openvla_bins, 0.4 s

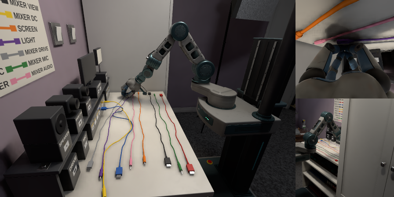R -167 -37 1095, -65 52 55, -75 -29 -60, 5, tips 0 -12 158, 11 0 158, 0 13 159, -11 0 158. Base. Camera 430, 1 -92 -40

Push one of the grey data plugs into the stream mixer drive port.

131 128 128 128 128 128 0 128 128 128 128 128 128 128 128 128 128 128 128 128 128 128
